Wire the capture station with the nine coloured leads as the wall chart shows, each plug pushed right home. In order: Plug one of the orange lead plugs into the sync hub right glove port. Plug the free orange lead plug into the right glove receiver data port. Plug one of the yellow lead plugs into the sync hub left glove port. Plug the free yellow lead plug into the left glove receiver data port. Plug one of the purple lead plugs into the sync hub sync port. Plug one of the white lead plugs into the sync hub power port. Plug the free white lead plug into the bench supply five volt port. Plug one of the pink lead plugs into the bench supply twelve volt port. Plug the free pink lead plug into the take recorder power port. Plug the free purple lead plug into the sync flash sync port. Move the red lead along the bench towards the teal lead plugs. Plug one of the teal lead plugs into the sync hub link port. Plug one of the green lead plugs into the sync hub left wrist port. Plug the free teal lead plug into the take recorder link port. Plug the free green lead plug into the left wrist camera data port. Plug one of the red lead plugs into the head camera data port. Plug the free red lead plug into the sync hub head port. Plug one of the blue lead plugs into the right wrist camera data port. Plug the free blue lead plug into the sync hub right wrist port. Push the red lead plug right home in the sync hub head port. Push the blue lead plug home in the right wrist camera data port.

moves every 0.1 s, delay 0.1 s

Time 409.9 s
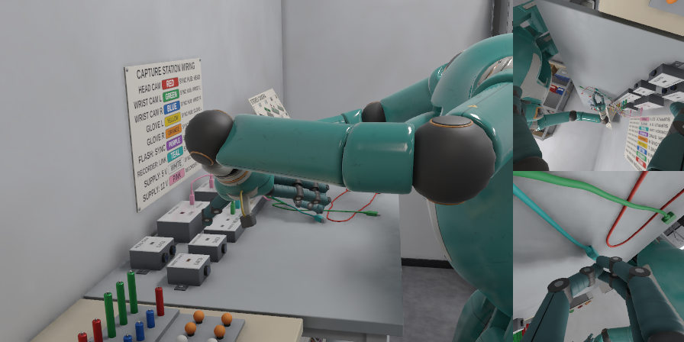C514 R532608589542567439591464521000t500497644i512505645m488505646e581556634 L496569462529567568405525516126t500601626i512398629m488398628e545532390

R503492510495492507500t500483502i500513501m500514501
R503492510495493507500t500484502i500513501m500514501
R502495506497496505500i500509501
hold
R500500500t500498500
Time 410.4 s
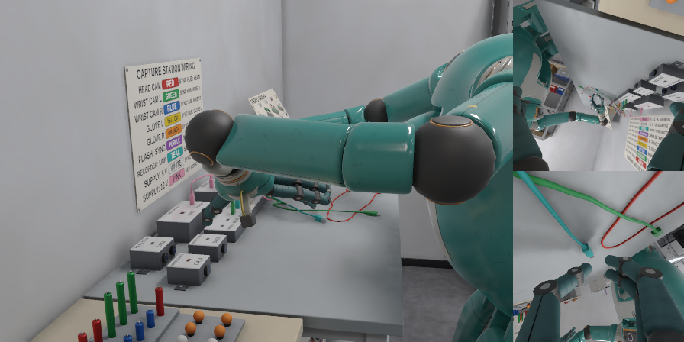C514 R533605592541567438591473531022t500480645i512519646m488519646e583555635 L496569462529567568405525516126t500601626i512398629m488398628e545532390

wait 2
R498502497
R496503494499501500500
R494505493499502500500
R494506492500503500500
R493506491500503500500
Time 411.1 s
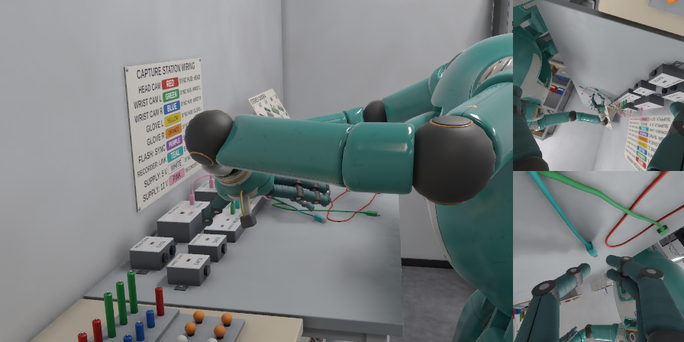C514 R531607590540567437592473529022t500480645i512519646m488519646e581556634 L496569462529567568405525516126t500601626i512398629m488398628e545532390

R494505491500503500500
R496506494
R498507497500501500500
R499506499500501500500
R499504500
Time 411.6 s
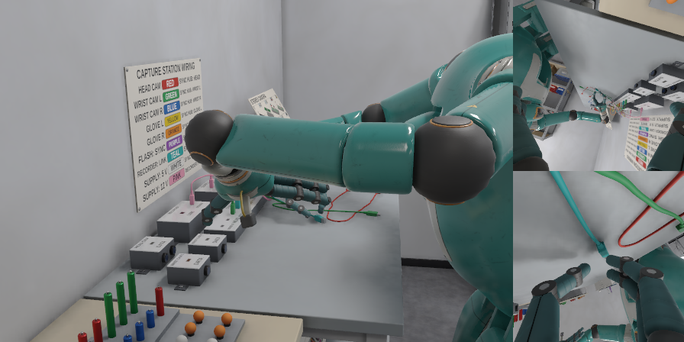C514 R529610586537567435593473526022t500480645i512519646m488519646e580558632 L496569462529567568405525517126t500601626i512398629m488398628e545532390

R500503500
R500501500
hold
hold
R500501500i500499500
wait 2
R503501501
R505501502
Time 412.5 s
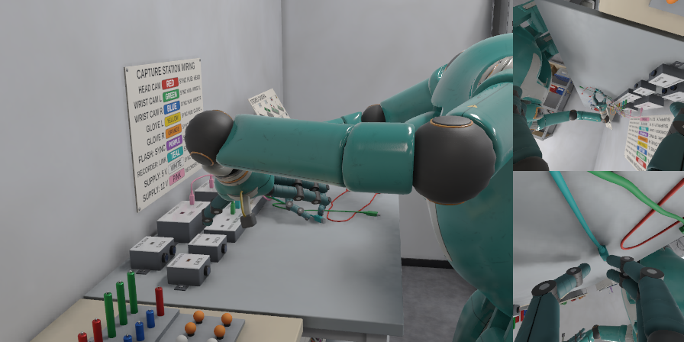C514 R529611587537567435593473525023t500480645i512519647m488519646e581558632 L496569462529567568405525516126t500601626i512398629m488398628e545532390

R507501504
R508501504i500499500
R507499504
R507497504
R506493505
